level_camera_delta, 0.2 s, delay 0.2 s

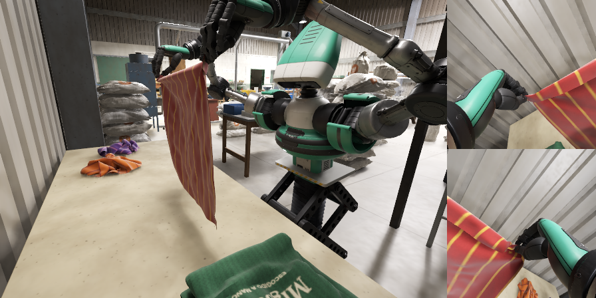R -220 -23 789, -44 85 -27, -73 -52 -45, 0, tips 16 39 125, 21 52 126, 4 48 126, -13 47 121, -28 49 109. L -29 -47 442, -46 86 -22, 77 51 38, 0, tips 14 -44 124, 22 -52 126, 4 -43 124, -13 -47 122, -28 -49 109. Base. Camera 1268, 0 29 96, 100 -1 0

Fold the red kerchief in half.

R453507475498500503500t504540478i498479489m501487493r500500500l500500500 L454498474498500503500t506464479i497524488m502507496l500500500 B500500500
